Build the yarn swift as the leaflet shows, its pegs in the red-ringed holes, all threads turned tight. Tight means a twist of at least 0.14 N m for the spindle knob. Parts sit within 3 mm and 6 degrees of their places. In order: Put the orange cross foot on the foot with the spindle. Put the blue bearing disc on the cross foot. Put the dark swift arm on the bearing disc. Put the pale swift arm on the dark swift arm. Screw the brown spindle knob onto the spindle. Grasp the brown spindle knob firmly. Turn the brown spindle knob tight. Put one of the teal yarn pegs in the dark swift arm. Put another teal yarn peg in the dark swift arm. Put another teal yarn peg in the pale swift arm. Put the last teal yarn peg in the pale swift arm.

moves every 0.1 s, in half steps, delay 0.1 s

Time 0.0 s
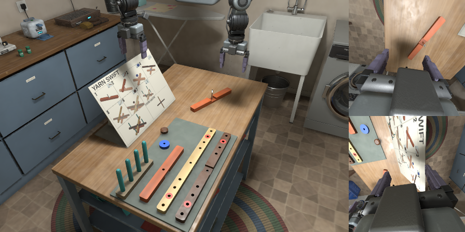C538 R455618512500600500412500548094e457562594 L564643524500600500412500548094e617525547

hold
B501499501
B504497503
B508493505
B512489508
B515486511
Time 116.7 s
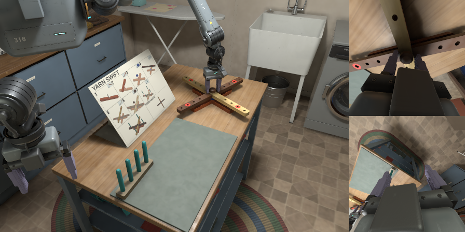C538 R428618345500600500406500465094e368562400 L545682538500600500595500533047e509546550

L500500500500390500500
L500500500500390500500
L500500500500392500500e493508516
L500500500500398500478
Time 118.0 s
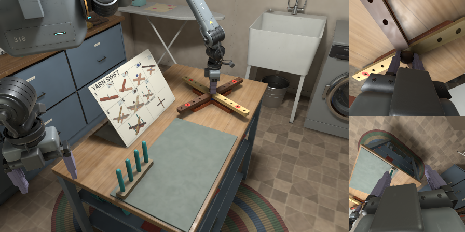C538 R428618345500600500406500465094e368562400 L546682538500600500506500600034e507548554

L500504500500602500500
L500504500500604500500
L500506500500604500500e505502492
L500506502500600500500
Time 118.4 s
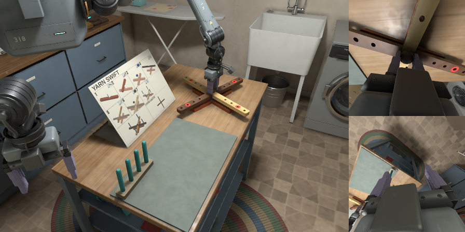C538 R428618345500600500406500465094e368562400 L545682538500600500575500566034e508547551

L500506502500572500500
L500506502500542500500
L500506502500530502500
L500506502500528502500
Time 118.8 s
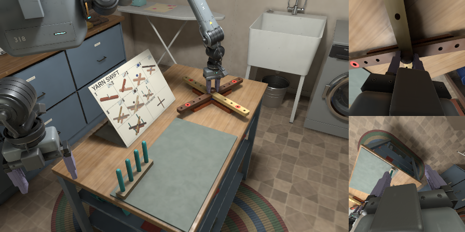C538 R428618345500600500406500465094e368562400 L545682538500600500597500525034e509546550

L500506502500528500500
L500506502500528500500
L500506502500528500500
L500506502500526500500
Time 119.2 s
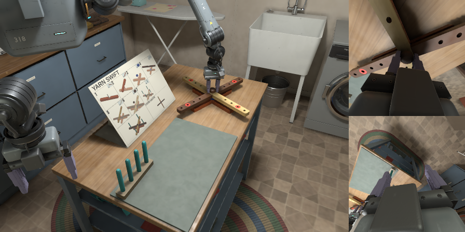C538 R428618345500600500406500465094e368562400 L545682538500600500600500504034e509546549

L500506502500516500500
hold
hold
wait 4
R500496500 L500500500500500500500
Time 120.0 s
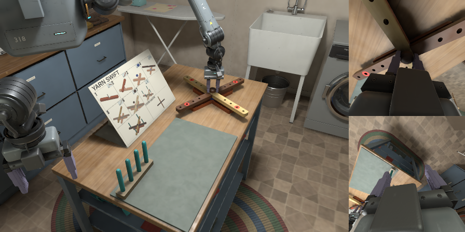C538 R428618345500600500406500465094e368562400 L545682538500600500600500495035e509546549

hold
hold
hold
L500500500500500500513
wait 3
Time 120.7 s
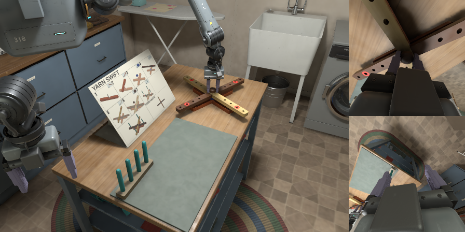C538 R428617345500600500406500465094e368562400 L545682538500600500600500495035e509546549

hold
hold
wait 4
L500496500500502500500
L500494500
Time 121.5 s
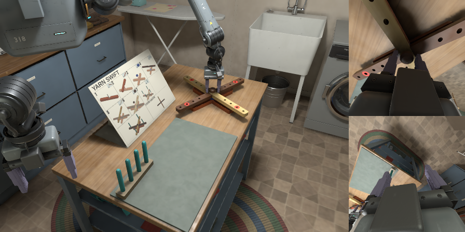C538 R428617345500600500406500465094e368562400 L545682538500600500600500495048e509546549

hold
hold
L500482500
L498458498502500500488
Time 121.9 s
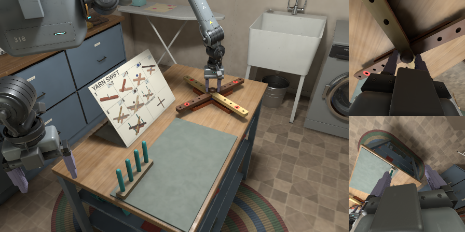C538 R428617345500600500406500465094e368562400 L545681538500600500600500494048e509545549

L493430490
L484414475500502500500
L471416456500504500500
L456432435500506500500
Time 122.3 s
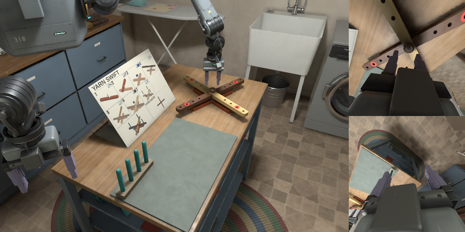C538 R428617345500600500406500465094e368562400 L543667535500600500600500494038e505534552

L445452420500506502500e481472509
L443468416500506502500
L441480412500506500500
L438488408500506500500
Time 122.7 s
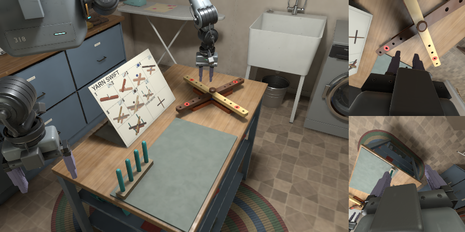C538 R428617345500600500406500465094e368562400 L532655519500600500599500489036e500526554

L438496408498506502500
L440500410500506502500
L438502408500506500500
L438502408500508500500
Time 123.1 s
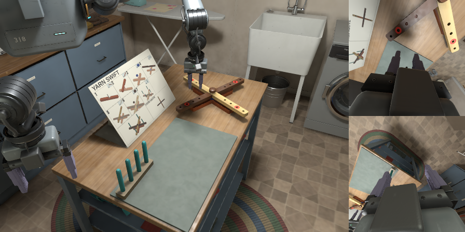C538 R428617345500600500406500465094e368562400 L518654499500600500599500484036e505531550

L438500410500508500500
L440500408500506500500
L440500408500506500500
L441500414500506500500
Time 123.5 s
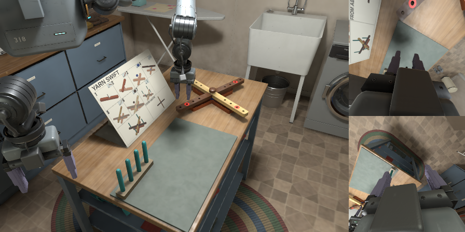C538 R428617345500600500406500465094e368562400 L504654479500600500598500479036e513548542

L456500437500504500500
L474502460
L482502473500502500500e504532470
L482502475e506512470
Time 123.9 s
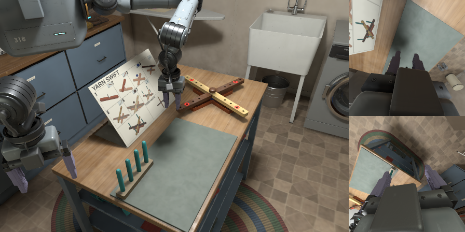C538 R428617345500600500406500465094e368562400 L495654465500600500597500476036e516568532

L482500471500502500500e506504464
L482500473e506502462
L476500466500502500500e505500452
L465502450500504502500e506502434
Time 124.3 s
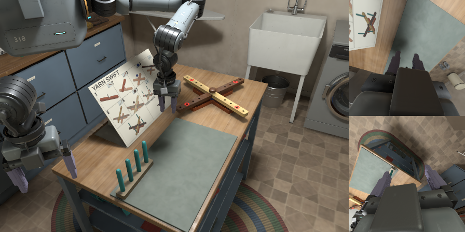C538 R428617345500600500406500465094e368562400 L490654459500600500597500475036e517570524

L456500435500506500500e503502414
L449502425500506500500e498500398
L443506414500506500500e491492385
L441510414500504500500e483486385
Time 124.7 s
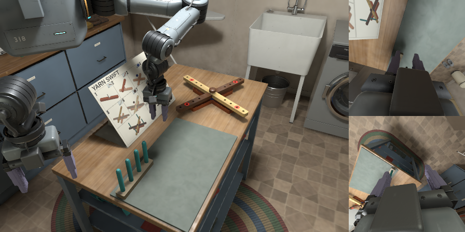C538 R428617345500600500406500465094e368562400 L481654445500600500596500471036e518570505

L443512416e475478388
L458518437500502500500e475478414
L474522460e481482445
L487516483e490492473
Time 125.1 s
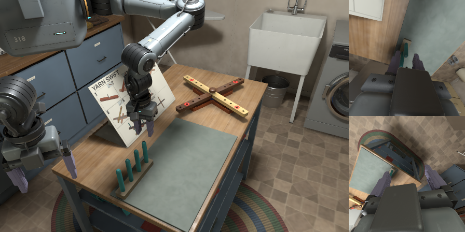C538 R428617345500600500406500465094e368562400 L469657428500600500595500469036e513566482

L494506494
R500500500
hold
hold
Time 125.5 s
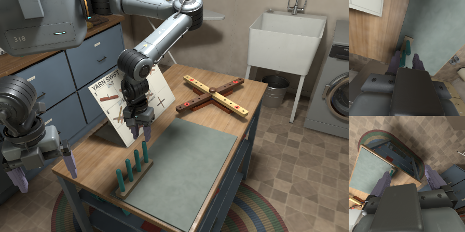C538 R428617345500600500406500465094e368562400 L467659426500600500595500469036e511565478

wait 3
L502502500
hold
L500502500
hold
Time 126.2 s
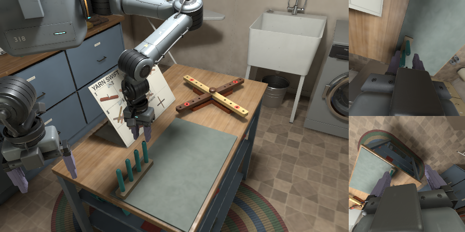C538 R428617345500600500406500465094e368562400 L468660426500600500595500469036e511566478

hold
L504510498
L506520496
L504528498
L500532500
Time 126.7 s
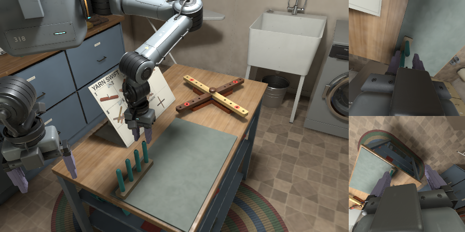C538 R428617345500600500406500465094e368562400 L468662425500600500595500469036e511567478

L500528500
L500518500
L500508500
hold
